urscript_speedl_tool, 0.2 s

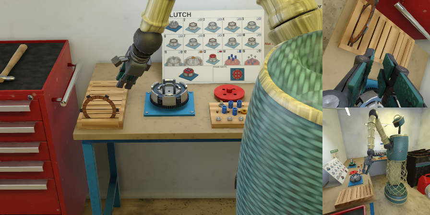R -144 721 1337, -39 83 40, -6 -46 89, 18. Base. Camera 895, -1 53 85, 100 3 0

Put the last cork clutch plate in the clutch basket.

speedl(in_tool([0.117, -0.001, 0.017, 0.53, -0.39, 0.21]), a=5)
rq_move(214)
set_base([0.000, 0.000, 0.00])
